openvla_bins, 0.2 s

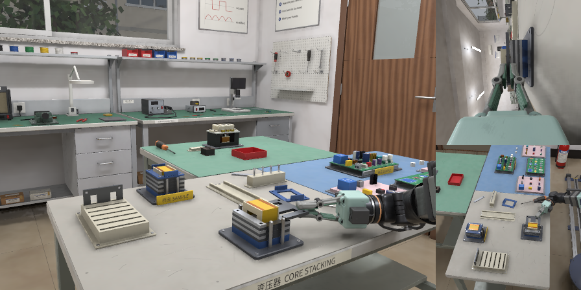R 188 142 783, -100 0 -3, -1 98 19, 6. Base. Camera 343, 2 -98 -19

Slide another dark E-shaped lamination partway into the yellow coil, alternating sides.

128 129 128 129 128 129 0 128 128 128
